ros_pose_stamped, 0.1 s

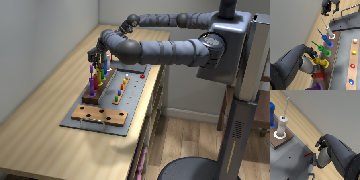R 688 -156 102, 11 5 -99, 89 44 12, 13, tips 18 27 106, 17 67 108, 6 43 74, -10 40 66, -22 39 60. L 598 155 143, 1 4 -100, -84 54 1, 25, tips 14 -27 124, 24 -67 126, 6 -67 126, -10 -41 61, -22 -40 55. Base. Camera -101 1437 854, 32 -81 -50, -92 -39 5
right_pose: {position: {x: 0.6883, y: -0.1557, z: 0.1018}, orientation: {x: 0.528, y: 0.847, z: 0.051, w: 0.032}}
right_gripper: {position: 0.0127}
right_thumb: {thumb_x: 0.0175, thumb_y: 0.0274, thumb_z: 0.1061}
right_index: {index_x: 0.0172, index_y: 0.0670, index_z: 0.1082}
right_middle: {middle_x: 0.0061, middle_y: 0.0434, middle_z: 0.0738}
right_ring: {ring_x: -0.0101, ring_y: 0.0397, ring_z: 0.0663}
right_little: {little_x: -0.0216, little_y: 0.0390, little_z: 0.0598}
left_pose: {position: {x: 0.5977, y: 0.1546, z: 0.1432}, orientation: {x: -0.479, y: 0.878, z: 0.013, w: 0.014}}
left_gripper: {position: 0.0246}
left_thumb: {thumb_x: 0.0144, thumb_y: -0.0274, thumb_z: 0.1241}
left_index: {index_x: 0.0241, index_y: -0.0671, index_z: 0.1259}
left_middle: {middle_x: 0.0060, middle_y: -0.0670, middle_z: 0.1257}
left_ring: {ring_x: -0.0103, ring_y: -0.0406, ring_z: 0.0610}
left_little: {little_x: -0.0219, little_y: -0.0397, little_z: 0.0547}
base: {forward: 0.0000, left: 0.0000, turn_left: 0.000}

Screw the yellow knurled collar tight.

right_pose: {position: {x: 0.6884, y: -0.1559, z: 0.1015}, orientation: {x: 0.528, y: 0.847, z: 0.051, w: 0.032}}
right_gripper: {position: 0.0129}
right_thumb: {thumb_x: 0.0179, thumb_y: 0.0269, thumb_z: 0.1064}
right_index: {index_x: 0.0169, index_y: 0.0667, index_z: 0.1081}
right_middle: {middle_x: 0.0060, middle_y: 0.0435, middle_z: 0.0741}
right_ring: {ring_x: -0.0101, ring_y: 0.0398, ring_z: 0.0665}
right_little: {little_x: -0.0213, little_y: 0.0390, little_z: 0.0598}
left_pose: {position: {x: 0.5988, y: 0.1534, z: 0.1432}, orientation: {x: -0.626, y: 0.780, z: 0.015, w: 0.012}}
left_gripper: {position: 0.0256}
left_thumb: {thumb_x: 0.0154, thumb_y: -0.0264, thumb_z: 0.1241}
left_index: {index_x: 0.0240, index_y: -0.0669, index_z: 0.1259}
left_middle: {middle_x: 0.0060, middle_y: -0.0666, middle_z: 0.1256}
left_ring: {ring_x: -0.0103, ring_y: -0.0406, ring_z: 0.0629}
left_little: {little_x: -0.0209, little_y: -0.0397, little_z: 0.0582}
